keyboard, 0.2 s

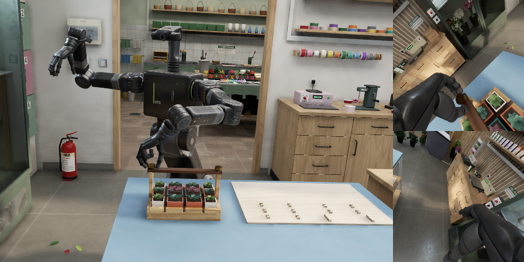R -656 211 1819, 0 100 0, -47 0 -88, 96, tips 15 -12 123, 21 106 124, 4 106 125, -13 107 122, -28 104 102. L -146 478 1280, 1 100 0, 99 -1 -13, 29, tips 16 -25 125, 24 -69 125, 6 -69 126, -10 -43 56, -22 -41 51. Base. Camera 657, 1 26 97, 100 -5 0

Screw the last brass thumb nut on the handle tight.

L> q19 z9 index 0 1 0 ring 0 1 4 little 1 1 4
